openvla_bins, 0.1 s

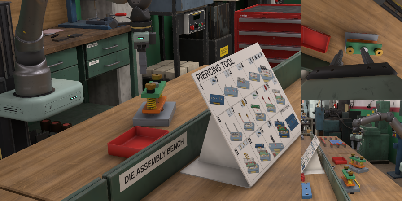R -24 -105 1622, 5 96 29, 1 -29 96, 57. Base. Camera 552, -5 -96 -29

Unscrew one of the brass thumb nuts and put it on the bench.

132 128 129 128 136 130 132 128 128 128
